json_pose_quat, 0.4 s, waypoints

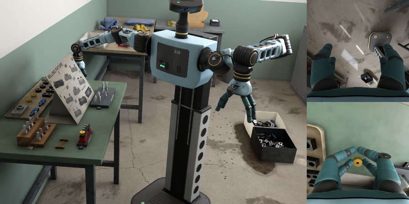R 110 -750 47, -1 0 -100, -78 63 1, 0, tips 19 -10 128, 19 7 127, -19 17 131, -19 -18 131. L 329 471 319, 0 0 -100, 0 -100 0, 112, tips 19 66 131, 19 -66 131, -19 -66 131, -19 66 131. Base. Camera 1428 949 867, -71 -57 -41, -64 76 5
{"right": {"position": [0.110, -0.750, 0.047], "rotation": [0.002, 0.432, -0.902, -0.002], "gripper": 0.000, "thumb": [0.019, -0.010, 0.128], "index": [0.019, 0.007, 0.127], "middle": [-0.019, 0.017, 0.131], "ring": [-0.019, -0.018, 0.131]}, "left": {"position": [0.329, 0.471, 0.319], "rotation": [0.000, -1.000, 0.000, 0.001], "gripper": 0.112, "thumb": [0.019, 0.066, 0.131], "index": [0.019, -0.066, 0.131], "middle": [-0.019, -0.066, 0.131], "ring": [-0.019, 0.066, 0.131]}, "base": [0.000, 0.000, 0.000]}

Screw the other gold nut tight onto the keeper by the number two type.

{"right": {"position": [0.086, -0.710, 0.138], "rotation": [0.002, 0.466, -0.885, -0.001], "thumb": [0.019, -0.009, 0.128], "index": [0.019, 0.005, 0.127], "middle": [-0.019, 0.004, 0.126], "ring": [-0.019, -0.005, 0.126]}, "left": {"position": [0.328, 0.471, 0.319]}}
